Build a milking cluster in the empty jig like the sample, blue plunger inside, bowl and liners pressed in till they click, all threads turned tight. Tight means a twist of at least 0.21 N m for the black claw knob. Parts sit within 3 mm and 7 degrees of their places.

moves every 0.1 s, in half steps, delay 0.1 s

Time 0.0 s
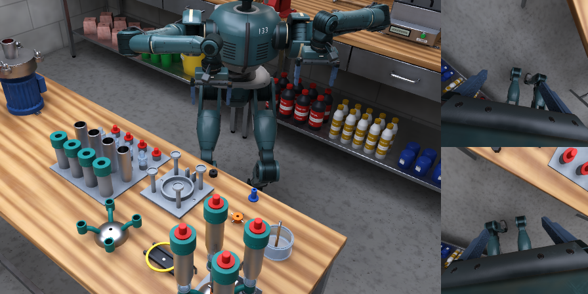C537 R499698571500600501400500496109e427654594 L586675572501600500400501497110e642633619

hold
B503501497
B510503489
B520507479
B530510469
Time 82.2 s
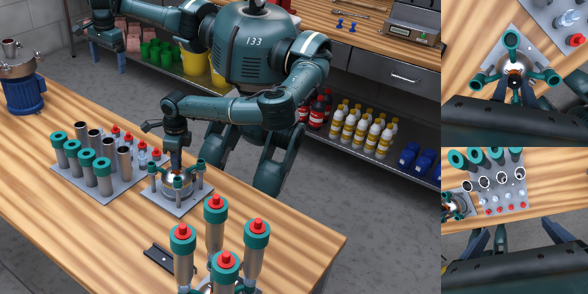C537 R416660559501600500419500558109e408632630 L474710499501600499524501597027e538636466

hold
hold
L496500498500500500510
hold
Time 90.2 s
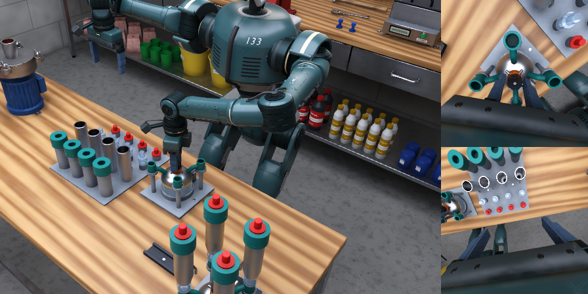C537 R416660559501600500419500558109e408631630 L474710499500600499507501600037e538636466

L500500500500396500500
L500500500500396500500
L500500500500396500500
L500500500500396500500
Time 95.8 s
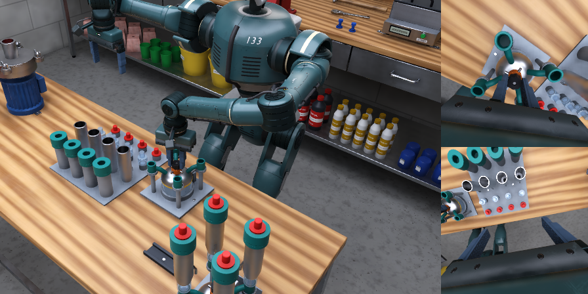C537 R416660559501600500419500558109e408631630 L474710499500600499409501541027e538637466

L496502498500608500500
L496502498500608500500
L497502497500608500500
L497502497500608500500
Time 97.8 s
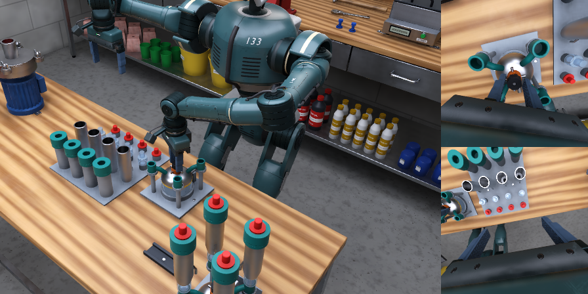C537 R416660559501600500419500558109e408632630 L474710499500600499446501584037e538636466

L499500498500396500500
L500500500500396500500
L501500502500396500500
L500500500500396500500e500496500
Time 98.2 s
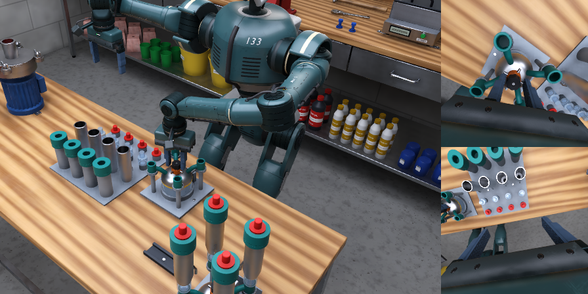C537 R416660559501600500419500558109e408632630 L474710499500600499402501521037e538637466

L500500500500396500500
L500500500500396500500
L500500500500396500500
L500500500500396500500
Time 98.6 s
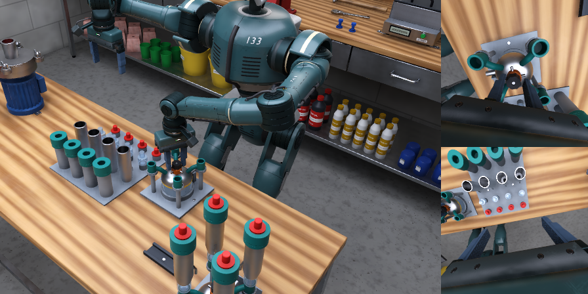C537 R416660559501600500419500558109e408631630 L474710499500600499422500438037e538636466

L500500500500396500500e498494501
L500500500500396500500
L500500500500396500500
L500500500500396500500
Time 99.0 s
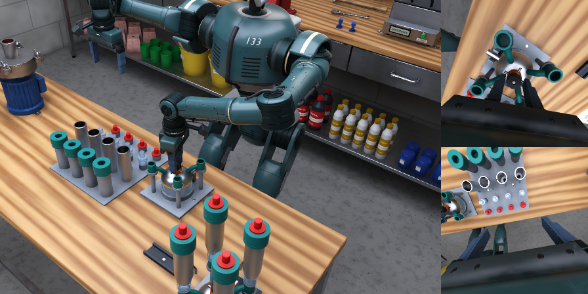C537 R416660559501600500419500558109e408632630 L473710499501600499479499402037e538636466

L500500500500398500500
L500500500500398500500
L500500500500396500500
L500500500500396500500
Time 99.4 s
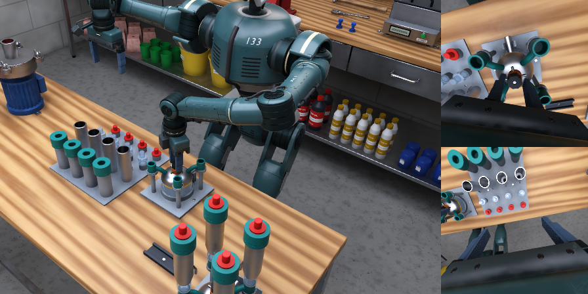C537 R416660559501600500419500558109e408632630 L474710499500600499554499416037e538636466

L500500500500396500500e498490501
L500500500500396500500
L500500500499396498500
L500502500499396498500
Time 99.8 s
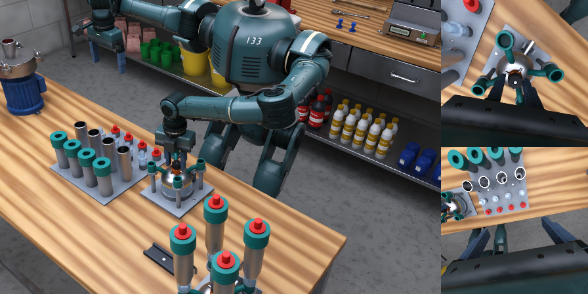C537 R416660559501600500419500558109e408631630 L474710499500600499599500488037e538635467

L500500500500396500500
L500500500500420500500
L500500500500462500500
L500500500500490500500
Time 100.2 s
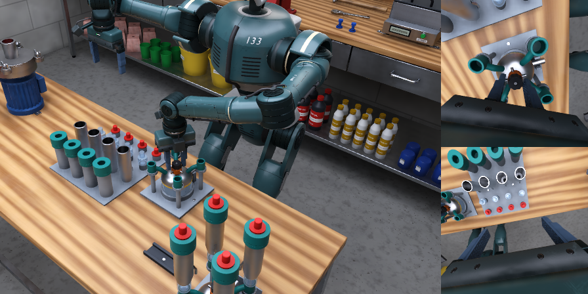C537 R416660559501600500419500558109e408631630 L473710499500600499590500543037e538635467

hold
L500500500500500500497
L500500500500500500497
L500500500500500500497
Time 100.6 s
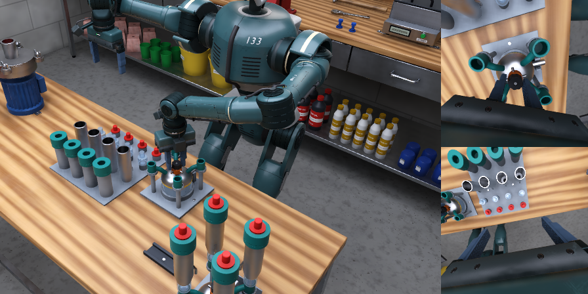C537 R416660559501600500419500558109e408631630 L473710499500600499590500544034e538635467

hold
L500500500500500500497
hold
L499500498500500500497
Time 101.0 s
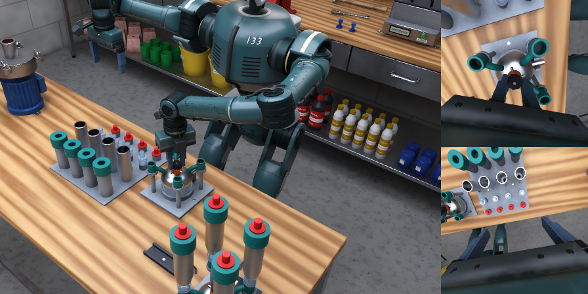C537 R416660559501600500419500558109e408631630 L474710499501600499590500544027e538635467

hold
L496500498500500500497
L496500498500500500497
L496500498500524500497
L497500497500566500497
L497500497501594502497
L496500498501604502497
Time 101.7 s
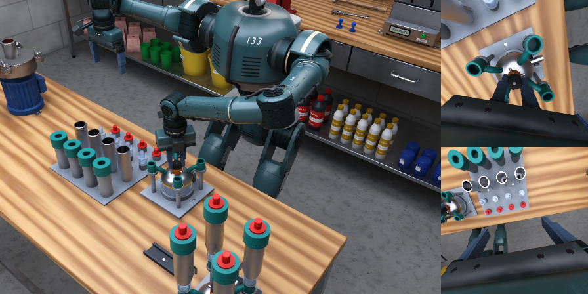C537 R416660559501600500419500558109e408631630 L474710499501600499597499522027e538635467

L496500498498606501500
L496500498498606501500e500498500
L496500498500606503497
L496500498501604502497
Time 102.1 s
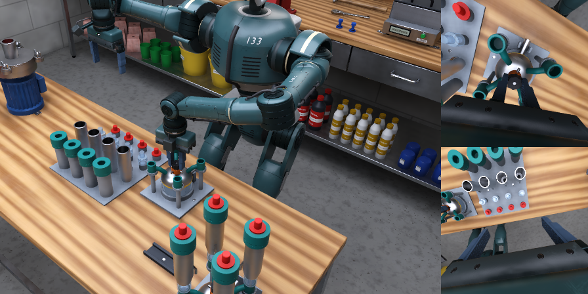C537 R416660559501600500419500558109e408631630 L474710499501600499580499439027e538636466

L496500498500604500500
L496500498500606503500
L496500498500606503500e498494501
L496500498500606500500
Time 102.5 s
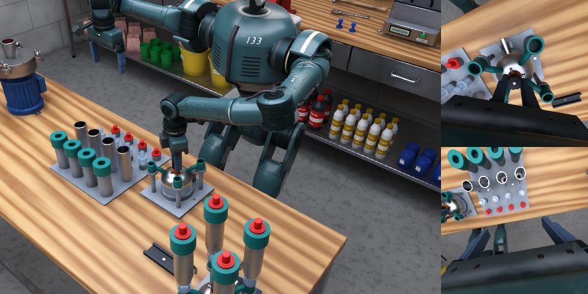C537 R416660559501600500419500558109e408631630 L474710499501600499523499403027e538636466

L496500498500606500500
L496500498501606502500
L496500498501606502500
L496500498501606502500
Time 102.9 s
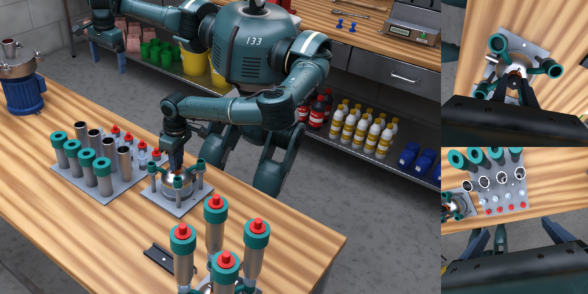C537 R416660559501600500419500558109e408631630 L474710499501600499448499415027e538636466

L496500498501604502500
L496500498501604502500
L496500498501606502500
L496500498500606500500e500496500
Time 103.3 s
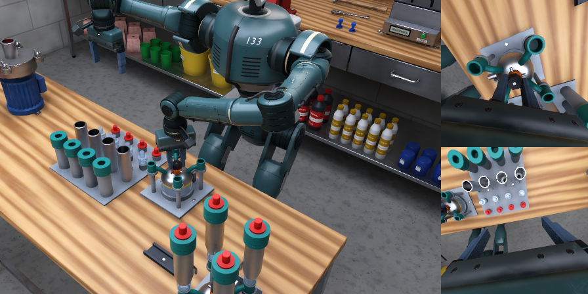C537 R416660559501600500419500558109e408631630 L474711499501600499401501486027e538637466

L496500498500606500500
L496500498501606502497
L496500498501598502500
L496500498500586500500
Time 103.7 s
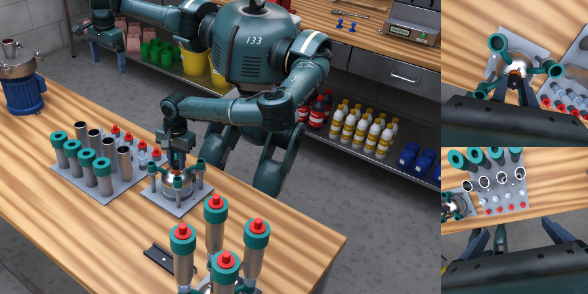C537 R416660559501600500419500558109e408631630 L474711499501600499420501560027e538637466

L496500498498580501500
L496500498500578503500
L499500498501562502500
L501500502500532500506
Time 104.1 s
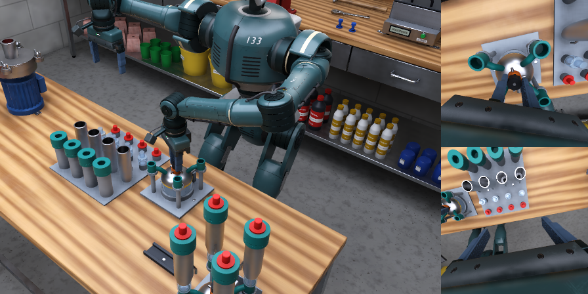C537 R416660559501600500419501558109e408631630 L473711499500600499464501593029e538637466

hold
hold
L502500499
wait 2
R500500500500500500460 L502500499499500498510
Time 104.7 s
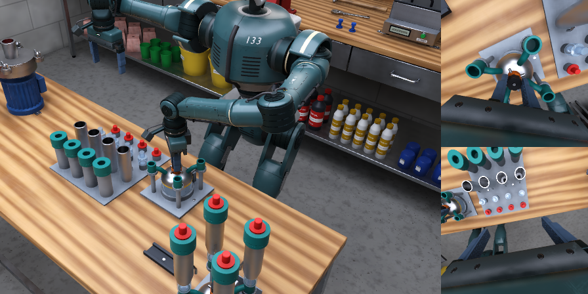C537 R416660559501600500419501558109e408631630 L473711499500600499472501596029e538637466

R500500500500500500460 L502500499499500498509
R500500500500500500460 L500500500500502500500
R500500500500500500460
R500500500500500500460
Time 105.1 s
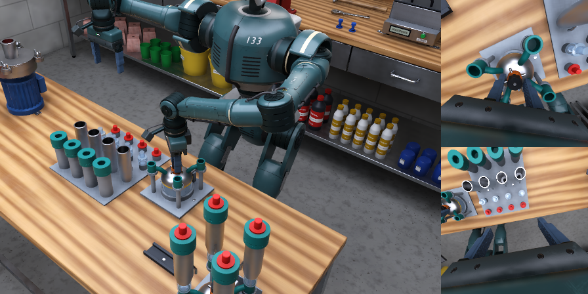C537 R416660559501600500419501558090e408631630 L474711499500600499472501596038e538637466

R500500500500500500460
R500500500500500500462
hold
hold
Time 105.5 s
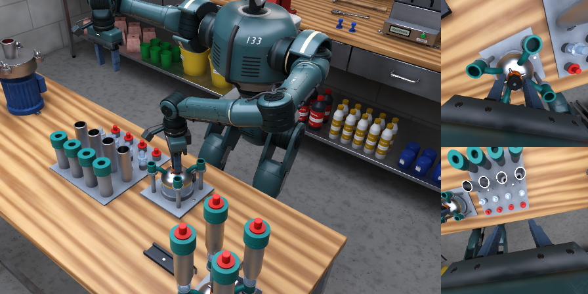C537 R416660559501600500419501558049e408631630 L474711499500600499472501596038e538637466

hold
hold
hold
L500488500
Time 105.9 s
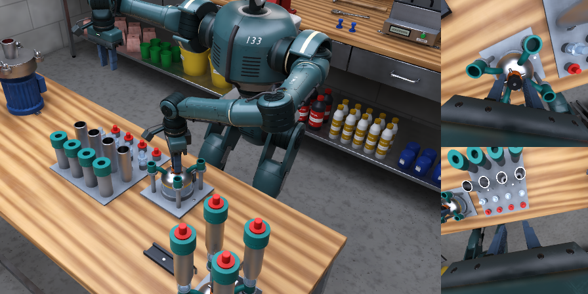C537 R416660559501600500419501558034e408631630 L474711499500600499472501596038e538637466

L503464497
L520448489e525466490
L547442475e553458480
L568446463
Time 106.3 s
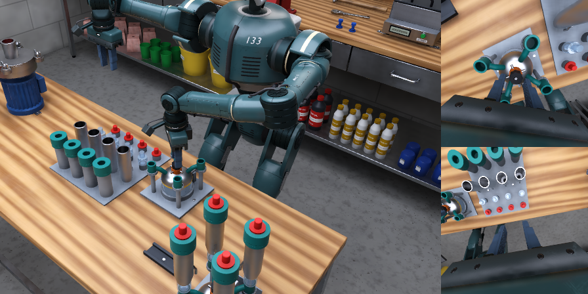C537 R416660559501600500419501558034e408631630 L477703497500600499472501596038e544631464

L580454456
L588464453
L589468451
L589472451
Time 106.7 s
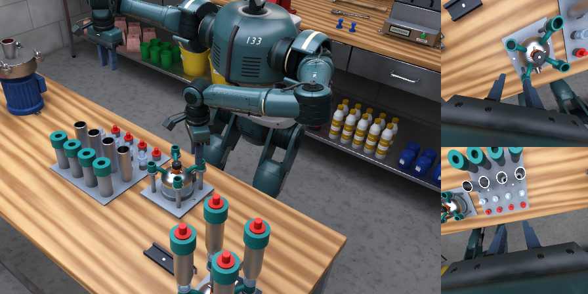C537 R416660559501600500419501558034e408631630 L492694489500600499472501596038e560627460

L591476450e609488502
L591478450
L592478452
L594482451
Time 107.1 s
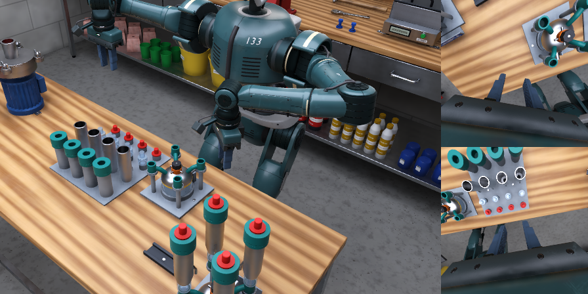C537 R416660559501600500419501558034e408631630 L515687477500600499472501596038e591626461

L592484449
L591486450
L591490450
L582498455
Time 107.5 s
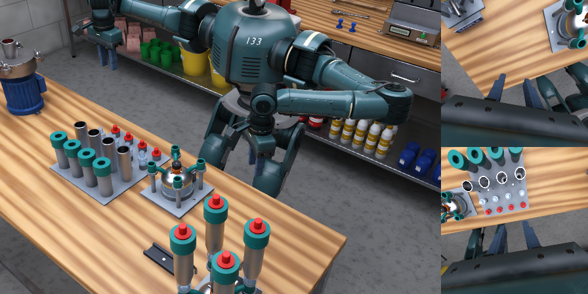C537 R416660559501600500419501558034e408631630 L533684467500600500472500596038e608629467

L564510464
L539514479
L518508491
hold
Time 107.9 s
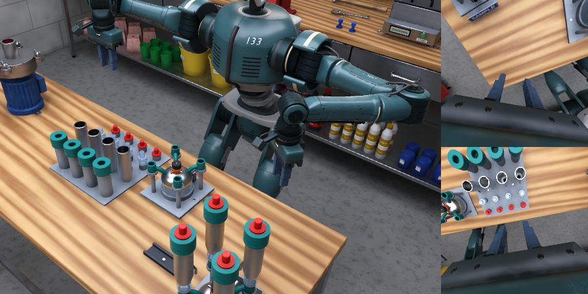C537 R416660559501600500419501558034e408631630 L547685460500600500472500596038e620633474

hold
hold
R500496500 L498496501e500490500
R500484500e500484500 L500484500e500478500
R500468500e500468500 L499468498e500466500
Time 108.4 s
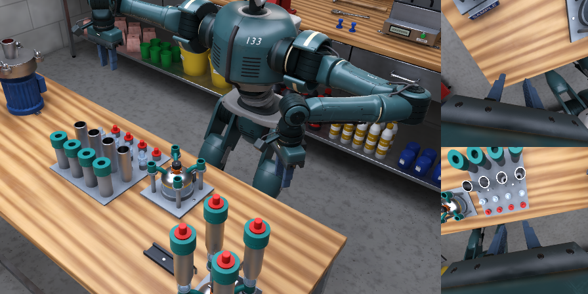C537 R416660559501600500419500558034e408631630 L547685460500600500472501596038e621633475

R500456500e499458498 L500456500e500460500
R500448500e499454496 L500446500e500454500
R500450500e499454498 L500450500e500454500
R500454500e500454500 L500454500e500454500
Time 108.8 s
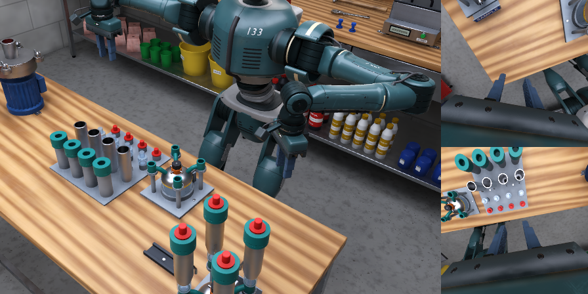C537 R416650559501600500419500558034e408623629 L547676460500600500472501596038e621624475

R500456500e500456500 L500458500e500456500
R500458500e500456500 L500458500e500456500
R500464500e501458502 L500464500e500456500
R500476500e501468504 L500476500e500466500
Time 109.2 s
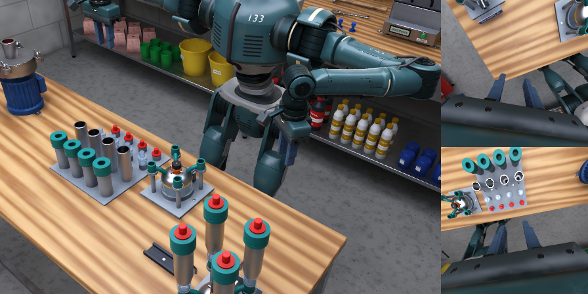C537 R416640559501600500419500558034e408613629 L547666460500600500472501596038e621614474

R500492500
hold
hold
hold
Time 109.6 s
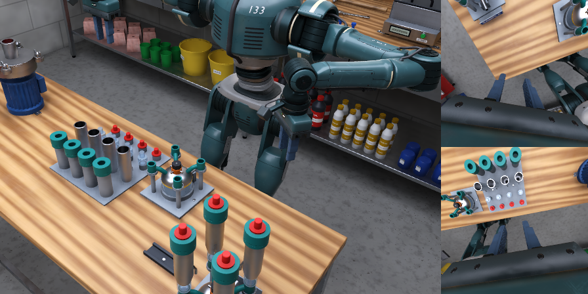C537 R416638559501600500419501558034e408609630 L547663460500600500472501596038e621610474

hold
R496522501500508500500
R492546499500518500500
R486568498500526500500
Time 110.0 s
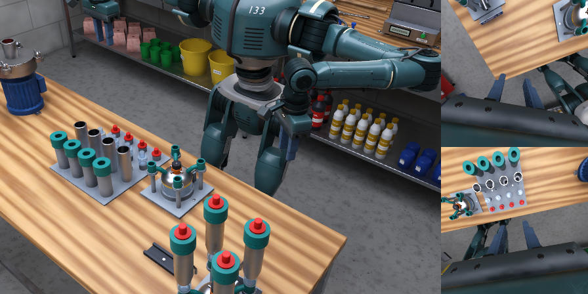C537 R415642559501600500423500563034e408610631 L547663460500600500472501596038e621610474

R483580498500532500500
R483584498500534500500
R483584498500534500500
R483586498498534501500
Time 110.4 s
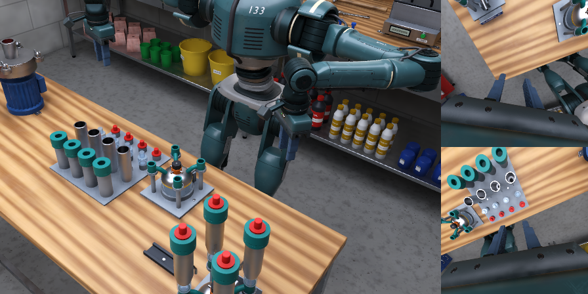C537 R412658559501600500438500579034e409613633 L547663460500600500472501596038e621610474

R484586500498534501500
R483584501500534500500
R482584499500534500500
R483586498500534500500
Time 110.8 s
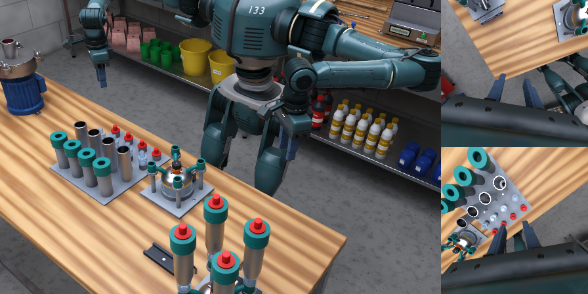C537 R409677559501600500461500592034e409617634 L547663460500600500472501596038e621610475

R483584498498534501500
R483584498498534501500e492510481
R483584498500534500500
R483584498500534500500
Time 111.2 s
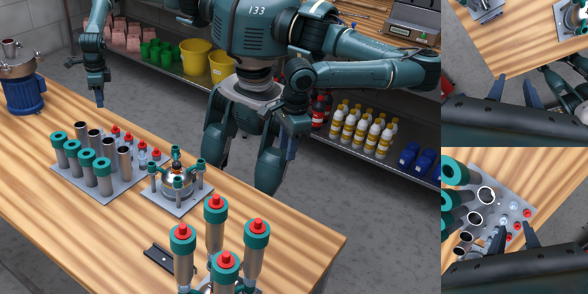C537 R404699558501600500490500599034e408620630 L547663460500600500472501596038e621610475

R484584500500534500500
R486570498498528501500
R490554500498520501500
R496528501498512501500
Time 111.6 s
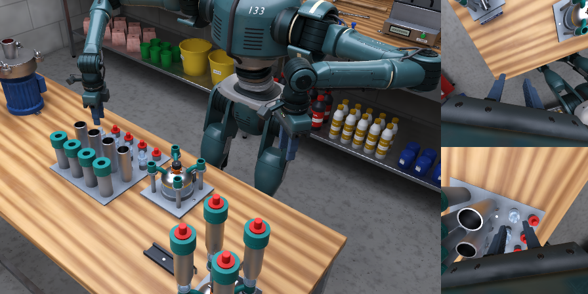C537 R402713558501600500509500600034e407624626 L547663460500600500472501596038e621610475

R499508498
hold
hold
R500514500
R500530500
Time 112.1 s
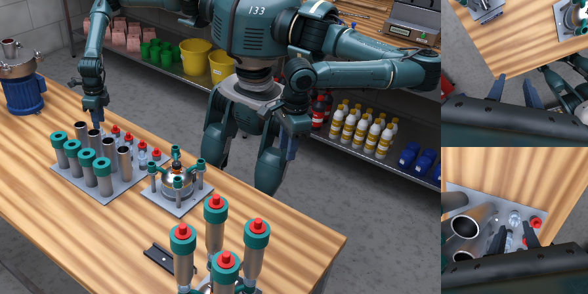C537 R401716558500600499513500599034e406625624 L547663460500600500472501596038e621610475

R500538500
R501534502
R502520499501500502500
hold
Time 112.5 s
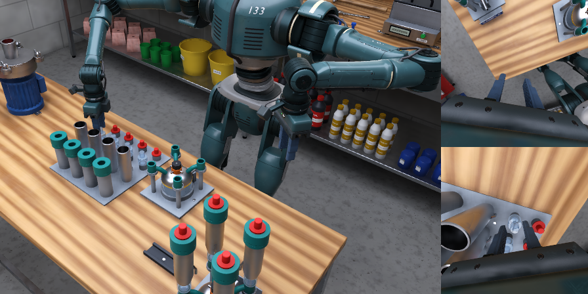C537 R401723558500600500513500599034e406627622 L547663460500600500472501596038e621610475

R500500500
R500500500500500500466
R500500500
hold
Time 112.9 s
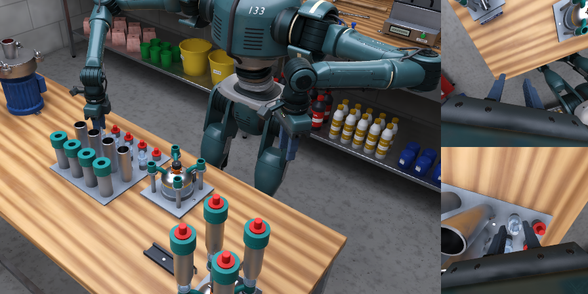C537 R401724558500600500513500599030e406628622 L547663460500600500472501596038e621610474

hold
hold
hold
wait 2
R500474500
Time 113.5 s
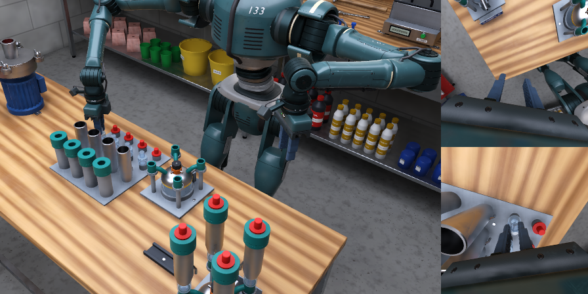C537 R401724558500600500513500599016e406628622 L547663460500600500472501596038e621610475

R503446497
R511424488
R526414474
R540422457e493480485
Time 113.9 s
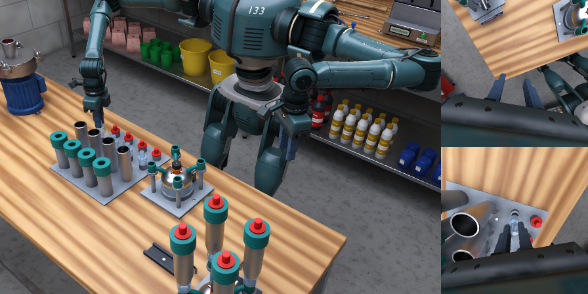C537 R403711556500600500513500599016e406624625 L547663460500600500472501596038e621610475

R553434445e488484463
R562446437e487494446
R566456432e487498433
R567464431e490498423
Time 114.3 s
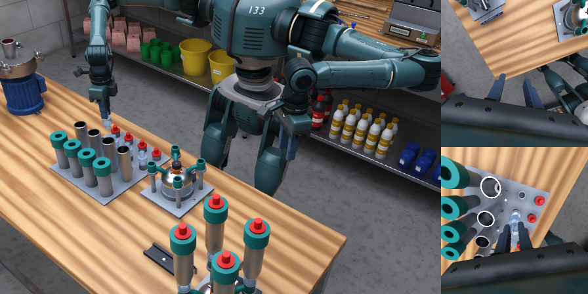C537 R413698546499600500513500599016e404622618 L547663460500600500472501596038e621610474

R569468429e493496418
R570472428
R569476427
R569480427
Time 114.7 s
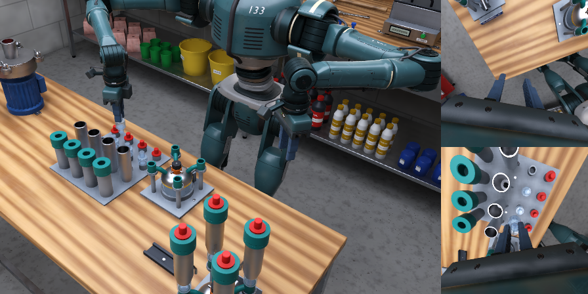C537 R429691531499600501513499599016e403621600 L547663460500600499472501596038e621610474

R572482427
R571484425
R571486425
R572488427e539496407
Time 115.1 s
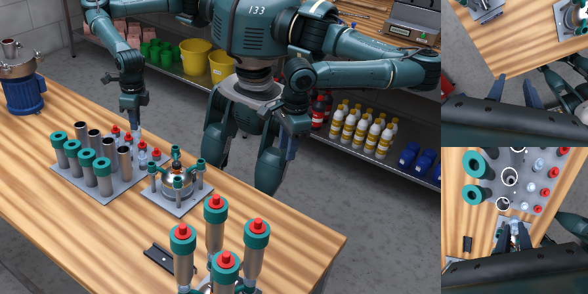C537 R446686512500600501513499599016e409622573 L547663460500600499472501596038e621610474

R574490426e545496410
R572494424e550498416
R571498425
R571504425
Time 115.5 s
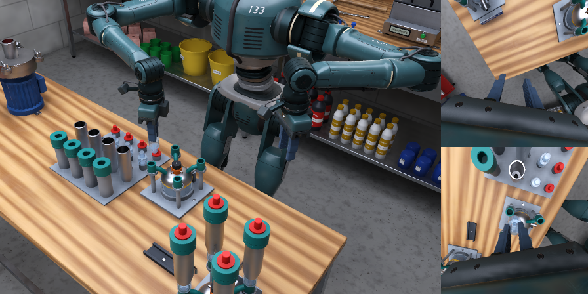C537 R461685498500600501513499599016e417621558 L547663460500600499472501596038e621610474

R569510429
R553522445
R535530464
R517522483
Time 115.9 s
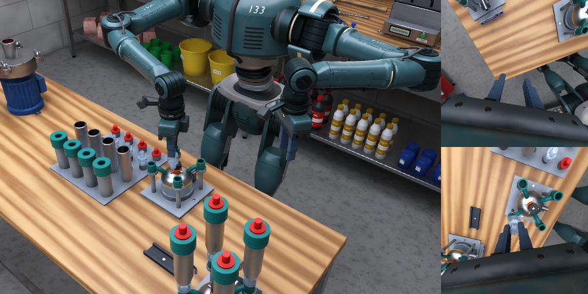C537 R476688483500600501513499599016e433625542 L547663459500600500472501596038e621610474

hold
hold
hold
R499512498502498499500
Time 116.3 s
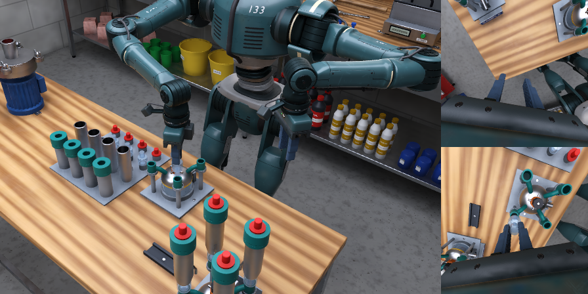C537 R477690481500600501513499599016e433625542 L547663460500600500472501596038e621610474

R499524498
R500530500
R498530501
R498528501
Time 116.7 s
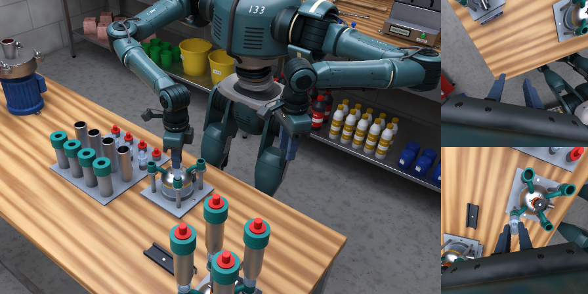C537 R477694481500600501512499599016e434627542 L547663459500600500472501596038e621610474

R500526500499500498500
R500516500
hold
hold
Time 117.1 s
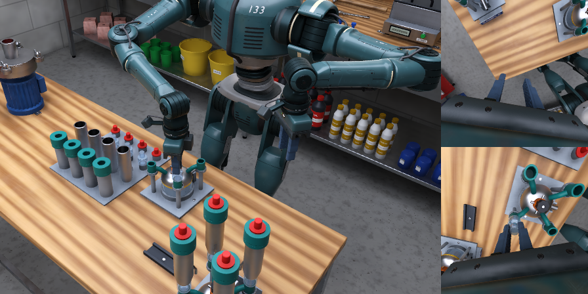C537 R477699481501600501512499599016e434630542 L547663460500600499472501596038e621610475

R500504500500500500512
hold
R500502500
hold
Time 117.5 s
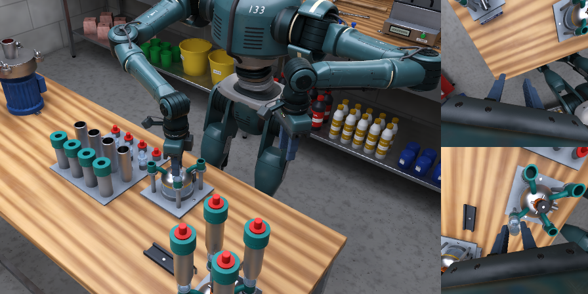C537 R477699481501600501512499599028e434630542 L547663459500600500472501596038e621610474

R500494500
R498474501500502500500
R495454504500506500500
R482444519500516500500
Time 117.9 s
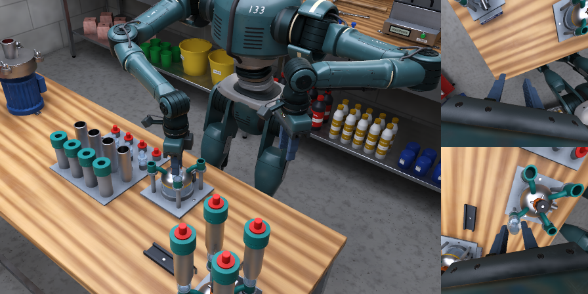C537 R477697481501600501512499599028e434629542 L547663459500600500472501596038e621610474

R464446539500528500500
R447462555501534502500
R439482567502534499500
R434498574502534499500
